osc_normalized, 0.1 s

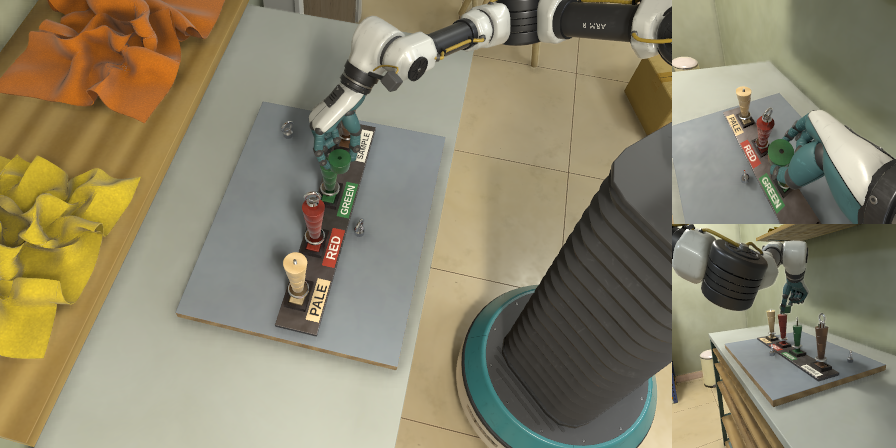R 493 -446 216, 7 37 -93, 98 -19 0, 21, tips 14 22 124, 15 70 125, 7 45 63, -10 43 56, -22 42 51. Base. Camera 871 155 1162, -27 -44 -86, -85 53 0

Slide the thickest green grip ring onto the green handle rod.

[-0.010, -0.070, -0.005, 0.000, 0.000, 0.000, 0.88, 0.000, 0.000, 0.000, 0.000, 0.000, 0.000, 0.000, 0.000, 0.000, 0.000, 0.000, 0.000, 0.000, 0.000, 0.000, 0.000, 0.000, 0.000]
